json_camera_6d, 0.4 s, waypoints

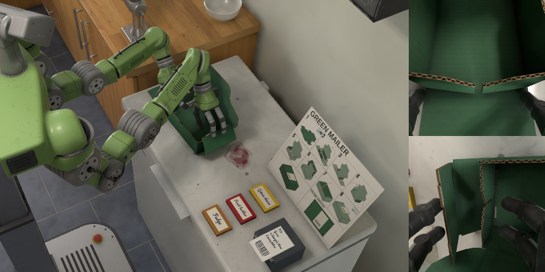R 23 -28 1954, 19 83 52, -51 -37 78, 63, tips 19 -44 147, 18 35 147, -18 35 147, -18 -47 146. L -87 -119 2119, 34 92 22, -85 40 -35, 126, tips 18 76 145, 18 -77 144, -18 -70 146, -18 60 144. Base. Camera 1623, 2 -62 -79
{"right": {"position": [0.023, -0.028, 1.954], "rotation": [-0.842, 0.410, -0.351, -0.506, -0.371, 0.779], "gripper": 0.063, "thumb": [0.019, -0.044, 0.147], "index": [0.018, 0.035, 0.147], "middle": [-0.018, 0.035, 0.147], "ring": [-0.018, -0.047, 0.146]}, "left": {"position": [-0.087, -0.119, 2.119], "rotation": [0.411, 0.067, -0.909, -0.848, 0.395, -0.354], "gripper": 0.126, "thumb": [0.018, 0.076, 0.145], "index": [0.018, -0.077, 0.144], "middle": [-0.018, -0.070, 0.146], "ring": [-0.018, 0.060, 0.144]}, "base": [0.000, 0.000, 0.000]}

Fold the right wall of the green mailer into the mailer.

{"right": {"position": [0.024, -0.028, 1.955], "rotation": [-0.842, 0.409, -0.352, -0.506, -0.370, 0.779], "gripper": 0.092, "thumb": [0.019, -0.055, 0.147], "index": [0.018, 0.052, 0.147], "middle": [-0.018, 0.052, 0.147], "ring": [-0.018, -0.055, 0.146]}, "left": {"position": [-0.089, -0.110, 2.127], "rotation": [0.404, 0.073, -0.912, -0.847, 0.405, -0.343], "gripper": 0.122, "thumb": [0.019, 0.066, 0.148], "index": [0.018, -0.073, 0.146], "middle": [-0.018, -0.067, 0.147], "ring": [-0.018, 0.060, 0.146]}, "base": [0.000, 0.000, 0.000]}
